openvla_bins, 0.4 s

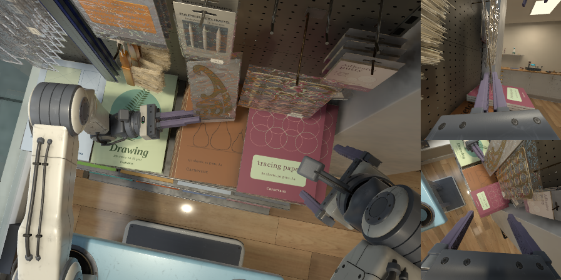R 180 54 637, -5 -13 99, 58 -81 -8, 80. L -36 -57 974, 97 -11 -21, 4 95 -31, 6. Camera 1212, 0 -16 -99

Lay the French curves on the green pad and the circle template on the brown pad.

128 128 128 128 128 128 255 122 158 112 111 128 135 0
